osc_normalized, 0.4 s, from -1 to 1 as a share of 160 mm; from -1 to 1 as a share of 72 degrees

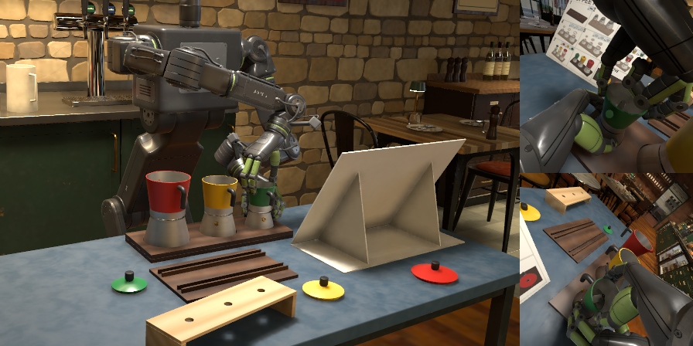R 469 -66 120, 1 -1 -100, 11 -99 2, 60, tips 12 10 124, 25 84 125, 8 85 125, -10 43 56, -22 42 51. L 462 -59 48, 57 -54 -62, -69 -72 -1, 53, tips 11 -12 124, 24 -79 126, 7 -81 125, -10 -41 57, -22 -41 51. Base. Camera 1649 -1083 567, -74 63 -26, 64 77 6

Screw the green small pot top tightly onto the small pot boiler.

[0.000, 0.001, 0.000, 0.000, 0.000, 0.000, 0.07, -0.007, -0.027, 0.003, 0.000, 0.015, 0.000, 0.002, 0.021, 0.000, 0.000, 0.000, 0.000, 0.000, 0.000, 0.000, 0.000, 0.000, 0.000, 0.000, 0.000, 0.000, 0.20, 0.019, 0.001, -0.001, 0.000, 0.000, 0.000, -0.008, -0.002, 0.005, 0.000, 0.000, 0.000, 0.000, 0.000, 0.000, 0.000, 0.000, 0.000]
